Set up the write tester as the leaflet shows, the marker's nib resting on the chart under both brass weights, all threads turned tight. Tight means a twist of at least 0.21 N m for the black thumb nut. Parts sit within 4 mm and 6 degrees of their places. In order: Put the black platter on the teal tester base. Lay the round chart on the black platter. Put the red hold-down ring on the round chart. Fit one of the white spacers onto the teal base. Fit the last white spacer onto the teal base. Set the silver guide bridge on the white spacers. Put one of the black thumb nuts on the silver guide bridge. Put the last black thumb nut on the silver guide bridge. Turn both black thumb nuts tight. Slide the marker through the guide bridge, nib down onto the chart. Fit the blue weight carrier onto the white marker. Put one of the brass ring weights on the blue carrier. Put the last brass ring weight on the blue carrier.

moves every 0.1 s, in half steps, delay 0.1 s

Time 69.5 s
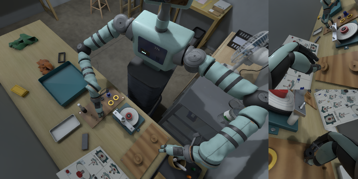C562 R456709315500600500518500402025t513520605i518558605m504557605e425653406 L548666257482598501598518493009t513472605i518450606m503450605e630606299

Rt501512497i500493498m500498499
R499498502500498500500t501514496i500491497m500496498
R499496502i500490498m500495499
R499492502
R499484502i499491498
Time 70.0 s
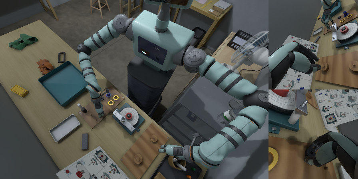C562 R456709315500600500518500402023t513521604i518557605m504557605e425653406 L548666257482598501598518493009t513472605i518450606m503450605e630606299

R502472501
R510452498500496500500e490468487
R521432492500492500500e491460476
R538424482500490500500
R553426473500488500500
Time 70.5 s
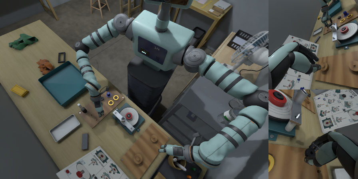C562 R458699313500600500521500402023t513521604i518556606m503557605e423647403 L548666257482598501598518493009t513472605i518450606m503450605e630606299

R564432467500486500500
R573442462500486500500
R578452460501484498500
R583462460501484498500
R586470459498484499500
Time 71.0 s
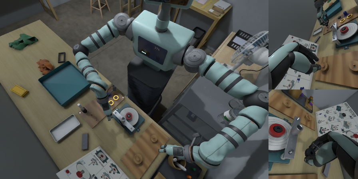C562 R476683303500600500533500406023t513521604i518556606m503557605e428640387 L548666256483598501598518493009t513472605i518450606m503450605e630606299

R586478457498486499500
R586488457498486499500
R584502458498486499500
R572520464498490499500
R555532474498492499500
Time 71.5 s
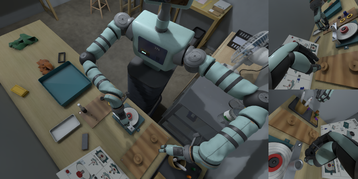C562 R500680291500600501546500411023t513521604i518556606m503557605e444638369 L548666256483598501598518493009t513472605i518450606m503450605e630606299

R531532485
R512524497498498499500
R501512503
hold
hold
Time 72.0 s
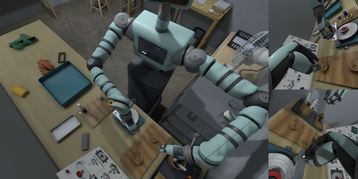C562 R508687286501600500550500413023t513521604i518556606m503557605e452642365 L548666256483598501598518493009t513472605i518450606m503450605e630606299

R501496503499500502500
hold
hold
R500504504498500499500
R499510506496500500500
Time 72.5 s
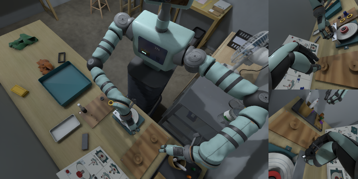C562 R508687286500600500550500413023t513521604i518556606m503557605e452642365 L548666256482598501598518493009t513472605i518450606m503450605e630606299

R500514504496500500500
R500514504
R498512504
R499510502t503513497i499490497
R500506504
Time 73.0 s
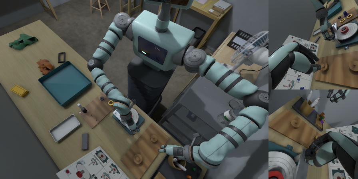C562 R508691287500600498550498413023t512521604i518556606m503557605e452645366 L548666256482598501598518493009t513472605i518450606m503450605e630606299

hold
hold
Rt502509498i500493498
R500498504500502500500t501503500i500497500m500499500
Rt500499500i500501500m500501500
R500500504500498500500t500499500i500501500m500501500
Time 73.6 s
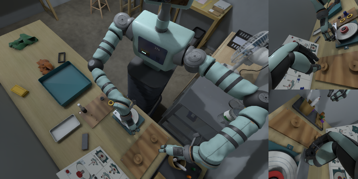C562 R509692286500600497549498413024t512521604i518557606m503557606e452646366 L548666256482598501598518493009t513472605i518450606m503450605e630606299

R500498504t500498500i500502500m500502500
R500494504t500498500i500502500m500502500
R498482504t500494500i500507500m500506500
R498468504t501489500i500511499m500512499
R491454511500502500500
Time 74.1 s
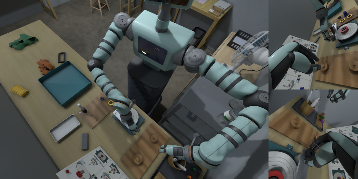C562 R508690287500600498550498414033t512516604i518562606m503562606e452645366 L548666256482598501598518493009t513472605i518450606m503450605e630606299

R480446522i500506500m500506500
R461454540500504500500
R442466558500506500500t500499500
R430478572503508499500
R423490578503510499500
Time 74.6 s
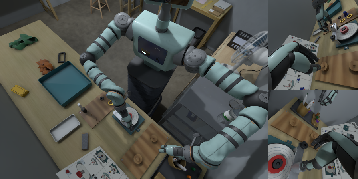C562 R498679296500600497547498412050t513508604i518570606m503571605e441640372 L548666256482598501598518493009t513472605i518450606m503450605e630606299

R423500578503510499500
R423508578503510499500
R425512578502510501500
R425518577502510501500
R424524576503512499500
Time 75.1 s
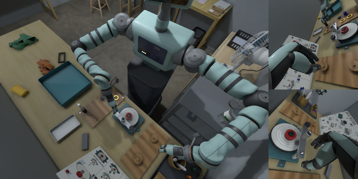C562 R478681317500600498538498408050t513508604i518570606m503571605e424639395 L548666257482598501598518493009t513472605i518450606m503450605e630606299

R424528576503512499500
R427534573504510502500
R430540570504508502500
R441546560502506501500
R453550547500506500500
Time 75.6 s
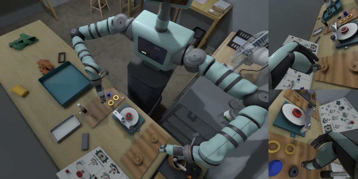C562 R458690336500600500529500404050t513508604i518570606m503571605e416638421 L548666257482598501598518493009t513472605i518450606m503450605e630606299

R471544531500504500500
R487530514
R496514505502502501500
hold
R501498503
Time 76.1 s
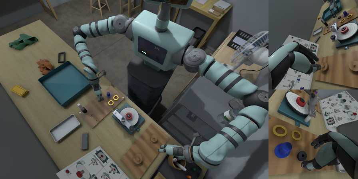C562 R452699342500600500526500404050t513508604i518570606m503571605e417640430 L548666257483598501598518493009t513472605i518450606m503450605e630606299

hold
hold
hold
R502498501
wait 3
R502506501t500506500i500495500m500494500 L495488507500498500500t500505500i500495500m500495500
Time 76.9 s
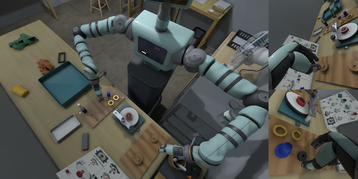C562 R452700342500600500526500404050t513508604i518570606m503571605e417641430 L548666257483598501598518493009t513472605i518450606m503450605e630606299

R501516503t500512500i500489500m500489500 L486482513501494498500t500510500i500489500m500490500
R501530503t500512500i500489500m500488500 L467486527500490496500t500515500i500484500m500485500
R501540503t500511500i500488500m500488500 L449496541501484494500t500513500m500488500
R499534502t500508500i500494500m500494500 L434508552501476492500
R499522502t500503500i500495500m500495500 L423518558502470490500
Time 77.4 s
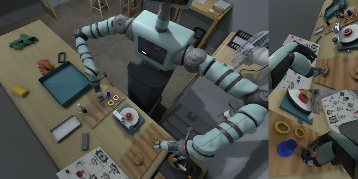C562 R453706342500600500526500404026t513520605i518559606m503558606e418645430 L541664262486599500599514501035t513484605i518436606m503436605e629604298

Rt500502499i500497499m501499499 L422524560502466490500e443478471
R499504502500502500500t501508498i500493498m501497499 L424528559501466492500e429484467
Rt501510498 L425532557501468492500e422504464
R500500504500498500500t501512497i499492498m500496499e501502498 L426536555501468492500e416524463
Rt501513497i499492498m500495499 L434538548501470494500
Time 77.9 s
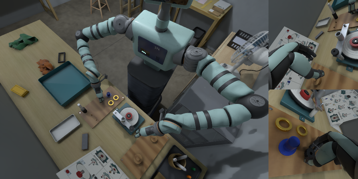C562 R453709341500600500526500403024t513520604i518556605m504556605e419647430 L521672277495600500595505530042t513488605i518434606m503434605e613601290

R499496502t502513497i499491498 L444540539500476496500
R502486501500498500500t502514496i499490497m500495498 L465534526501484498500
R506474496500492500500 L486524513501490498500
R517460486500482500500 L497510507
R527454477500470500500
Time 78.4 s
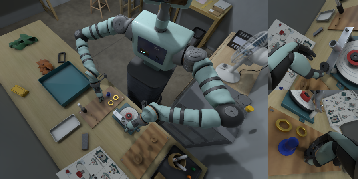C562 R453707341500600500529500404023t513520604i518556605m503556605e418645429 L508682286500600500588500547042t513488605i518434606m503434605e596609284

R530456471500466500500
R529462469500466500500
R531468470500464500500
R530472471500464500500 L502498501
R530472471500464500500
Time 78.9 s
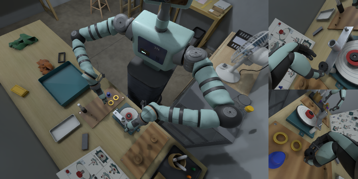C562 R460697333500600500557500418023t513520604i518556605m503555605e417639417 L508683286500600500588500548042t513488605i518434606m503434605e596610284

R529474473500464500500
R529476473498466499500
R530476471498466499500
R531476470500464500500
R531478470500464500500
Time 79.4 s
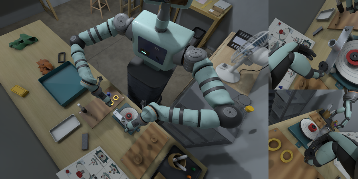C562 R468690325500600500581500442023t513520604i518556605m503555605e420639404 L508683286500600500588500548042t513488605i518434606m503434605e596610284

R531478468500466500500t500514497
R534480467500466500500
R537484464500466500500
R538488462500468500500
R530500471498476499500
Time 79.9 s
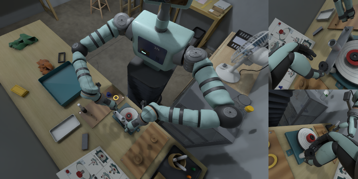C562 R477686315500600500596500472023t513520604i518556605m503555605e428638387 L508683286500600500588500548042t513488605i518434606m503434605e596610284

R520510485497486501500
R509506495499494502500
R501500503500498500500
hold
hold
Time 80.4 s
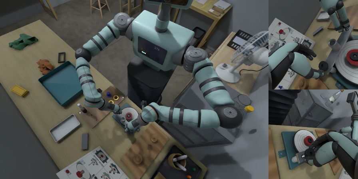C562 R482687311500600500599500485023t513520604i518556605m503555605e434639379 L508683286500600500588500548042t513488605i518434606m503434605e596610284

R499496502
hold
R499496502
R499496502
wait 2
R501504503 L499506502t500498500i500501500
R503510503498500499500 L499518502i500502500m500502500
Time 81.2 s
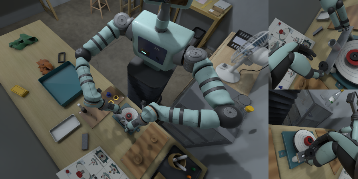C562 R481687311500600500599500485023t513520604i518556605m503555605e433639380 L508683286500600500588500548042t513488605i518434606m503434605e596610284

R503512503 L501526503
R501514503 L501528503
R499512502 L501524503
R501510503 L501520503
R501504503 L498510504
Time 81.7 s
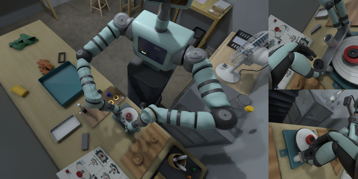C562 R482691311501600499599499485023t513520604i518556605m503555605e434642380 L508690286500600500588500548038t513486605i518435606m503436605e595615284

hold
hold
hold
R500500500t501518495i499489497m501495499 Lt500494500i500507500m500506500
R498500499502502501500t501519495 L502496501500502500500t500489500i500512500m500511500
R498500499502500501500i499488497 Lt500496499i500503499m500501499
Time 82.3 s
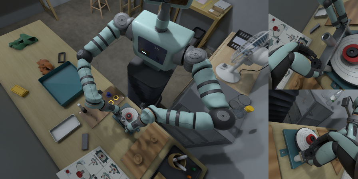C562 R482691311500600500599499485023t513520604i518556605m503555605e434642380 L508692286500600500588500547033t513484605i518439606m503438605e595616284

Rm500494498 L500498500500498500500t500490498i499506498m500503499
Ri499487496 L499498502500498500500t501486496i499510497m500504498
R498500499499506502500 L499498502500506500500t501483495i499512497
R498500499499526502500 L500496500500526500500
R498500499500544500500 L502496501500544500500t502483495i499511497m500505499
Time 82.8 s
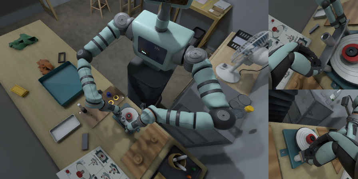C562 R482691310500600500598500481022t513521604i518556606m503555605e434642380 L508692287500600500590500543023t513478604i518443605m503443604e595616284

R498500499500550500500 L501498503500552500500e488458502
R498500499500552500500 L501498503500552500500t501485496i500512497
R497500501498550499500 L501498503501548498500
R497500501498550499500 L500498500500548500500e476480500
R497500501500562500500 L498498499498558499500
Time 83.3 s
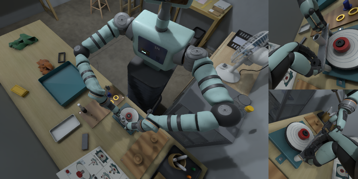C562 R482691310500600500579500439022t514521604i518556606m503555605e429640386 L508692286501600500600499498023t513478604i518443605m503443605e591606284

R497502501502576501500 L499498502498574499500
R497502503502586501500 L501498503502588501500t499484495
R497502503500596500500 L501498503502598501500
R497502503497604501500 L500498504502604501500
R497500503497608501500 L498496504500608500500
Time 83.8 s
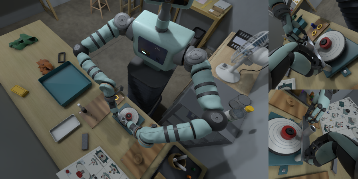C562 R482692310500600501513501401022t513521604i518556606m503556605e427640388 L508692286500600500570500429022t514478604i519443605m503443605e590621283

R496500505499608502500 L500496504500608500500e411536509
R496500505499608502500 L500498504498608499500e412538516
R498500506499602502500 L500498504498602499500
R498500506499582502500 L500496504498584499500
R498500506499558502500 L500496504496560498500
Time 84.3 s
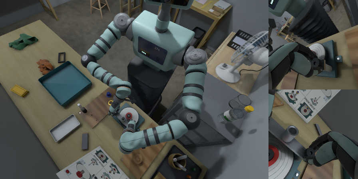C562 R481692310501600500426501433022t514521604i518556606m503555605e440646376 L508692286499600501481501402022t513479604i519444605m503444605e569630286

R498500506499530502500 L500496504497532497500
hold
hold
R498500506500504500500t499516495i499488497m501495499 Lt499484496i499509497
Rt499507499i500495499m500498500 L500498504498502499500t500493498i499504499m500502499
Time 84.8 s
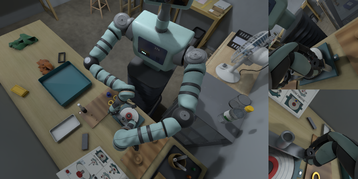C562 R481692310500600500414500449022t514521605i518556606m503555605e445646372 L508692286500600501462501408022t513479604i519444605m503444605e562630288

Rt500499500i500501500m499500500 Lt500501500i500499500m500499500
R499500506500494500500m500501500 L500496504498496499500t500501500
R499500506500474500500t500499500i500502500m500502500 L500496504498474499500t500501500i500498500m500498500
R498498504500450500500t500498500i500502500m500503500e470504529 L501498503500450500500t500501500i500498500m500497500
R498498504500424500500t500496500i500503500m500504500 L501498503500424500500t500503500i500496500m500495500
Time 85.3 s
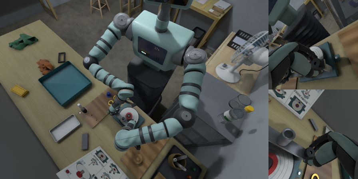C562 R481692310500600500421500438026t514519605i518559606m503557606e444647373 L508692286500600500474500403027t514482604i519442605m503442605e564630287

R501496503500404500500t499491500i500508500m500509500 L503498503500404500500t499507500i500492500m500492500
R502496501500396500500t499494500 L501496503500396500500t499508500e588496488
R500496500500394500500t499497500i500504500 L502496501500394500500t499504500i499496500
R499496502499392497500m501502500 L502498501500394500500
R499496502499394497500 L502498501499396502500t500499500e570472500
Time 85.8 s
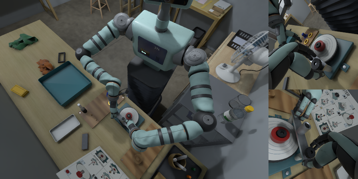C562 R481692311499600501501501400042t513512605i518566606m503566606e430644386 L508692286501600500561499421042t512489604i518434605m503434605e585629284

R499496502499400497500 L500498500499400502500m501500501
R500494500499408497500 L500498500499404502500
R501494498499414497500 L501496503499414502500
R500494500499420497500 L501494507502422501500e508492501
R499496502500422500500 L499496506502424501500e518542503
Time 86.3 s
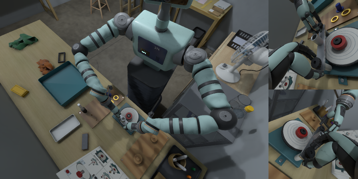C562 R481692310500600500578500438041t513512605i518566606m504566606e427637387 L508692286501600500600499497041t512488604i518434605m504434606e597617284

R502498501500412500500 L499498502500412500500
R504496502500402500500 L501496498497400501500
R503496503500396500500 L499496497497394501500
R503496503500396500500 L497496501497394501500
R501496503500412500500 L499496502497412501500
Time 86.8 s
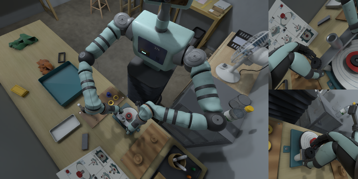C562 R482692310500600500598500522041t513512605i518566606m504566606e439640374 L508692286500600501565499576041t512488604i518434605m504434606e595628284

R501496503499434502500 L499496502498434499500
R500496504499462502500 L500496504499462497500
hold
hold
hold
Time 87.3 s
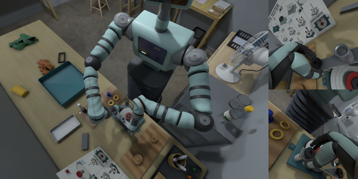C562 R482692310501600500580499560041t513512605i518566606m504566606e451638364 L508692286500600500529500596041t512488604i518434605m504434606e584631284

hold
hold
R501498503
hold
R500498504
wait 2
Rt500503500i499496500m500497500 L499498502t500498500i500502500m500503500
R501496503500502500500t500508500i499491500m500491500 Lt500492500i500508500m500509500
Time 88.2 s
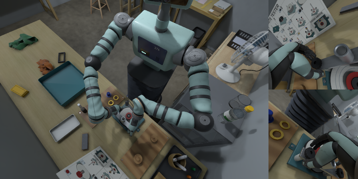C562 R482692310500600500580500559041t513512605i518566606m504566606e450638364 L508692286500600500529500596041t512488604i518434605m504434606e584631284

Rt500513500i500488500m500487500 Lt500488500i500512500m500512500
R500498504499498502500t500505499i500496499m500498499 L499496502t500488500i500508500m500506500
R500498504499500502500t500500499i500497499m500498499 Lt500496500i500503500m500505500
R500498504500506500500t500503499i500495499m500498499 L501496503500504500500t501498499i500504499m500502499
R501496503500524500500t501511498i500491498m500494499 L501496503500524500500t501491497i500508498m500505498
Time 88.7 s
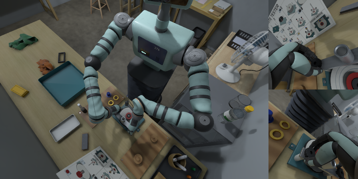C562 R482692310500600500581500558027t513518604i518558605m504558605e450638364 L508692286500600500529500596025t512480605i518442606m504443606e584631284

R499496502500548500500t502518496i500488497m500493498 L500498504500548500500t501484495i500512496m500506497
R498498504500574500500t502520495i499486496m500494498 L500498504500576500500t501482495i499512496
R498496504500596500500t503518496i499487497m500495499e432510562 L500496504500596500500i499513496m500507498e565476502
R498496504498604499500t503519495i499486496 L500496504500604500500
R498498504498604499500 L502498505502604501500
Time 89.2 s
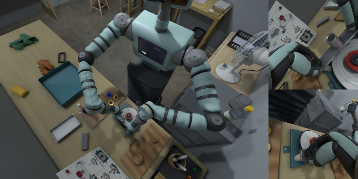C562 R482692310499600501600501499022t511520604i519556606m503555605e439640374 L508692286501600500581499559022t513479604i518443605m503444605e595629285

R498498504499596497500m500494498 L502498505502596501500t500483495e510450498
R498498504498586499500t504518495 L501496503501586503500
R498498504498586499500 L502496501502584501500
R498498506500590500500 L500498500500588500500
R499498506500594500500 L499498502500596500500
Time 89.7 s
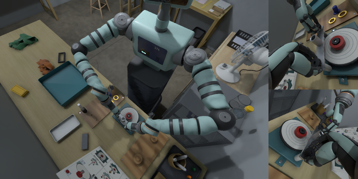C562 R481692310499600501563501422022t512521604i519556606m503555605e427636387 L508692286501600500597499477022t513478604i518443605m503444606e598620284

R500498504500600500500 L501496503502602501500
R500498504498606499500 L500496504502604501500
R500498504497606501500 L500496504500606500500
R500498504499606502500 L500496504498608499500
R500498504499608502500 L500496504498608499500
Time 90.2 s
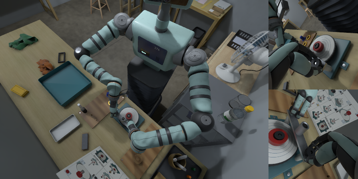C562 R481692310501600500473501404022t512522604i519557606m503555605e430640384 L508692286499600500536500407022t513479604i518443605m503445606e584630284

R500498504499602502500e559510440 L501496503498600499500
R500498504499582502500 L501496503499582497500
R500496504501558503500 L501496503499560497500
R500496504501528503500 L500496504498532499500
L500496504
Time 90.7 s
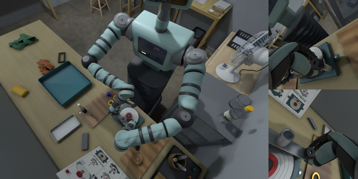C562 R481692310500600500415500448022t513521605i519557606m503555605e443642371 L508692286499600501463501407022t513479604i518444605m503445606e564631288

R500496504500502500500
hold
Rt503517495i497485495m501493497 Lt499483495
hold
hold
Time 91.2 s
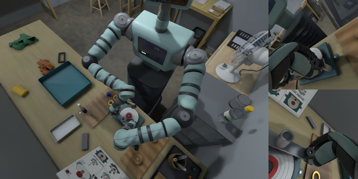C562 R481692311500600500414500450022t514521605i518557606m503554605e444642370 L508692286500600500462500408022t513479604i518444605m503445606e563631288

L500496504
Rt500517495m501494498
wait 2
Rt499512497i500490497m500496498 Lt499489497i500508498m501504498
R501496503500500500500t500503500i500498500m500499500 L500496504500502500500t500497500i500502500m500501500
Rt500499500i500501500m500501500 Lt500501500i500499500m500499500
